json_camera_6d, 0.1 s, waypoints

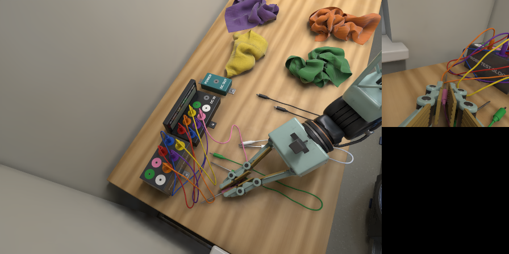R 109 167 571, -77 57 28, -40 -78 49, 10. Base. Camera 615, -14 -48 -87
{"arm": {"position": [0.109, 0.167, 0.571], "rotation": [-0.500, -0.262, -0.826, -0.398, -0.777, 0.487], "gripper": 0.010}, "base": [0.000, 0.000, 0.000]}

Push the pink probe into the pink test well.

{"arm": {"position": [0.135, 0.150, 0.565], "rotation": [-0.491, -0.259, -0.832, -0.402, -0.780, 0.480], "gripper": 0.000}, "base": [0.000, 0.000, 0.000]}
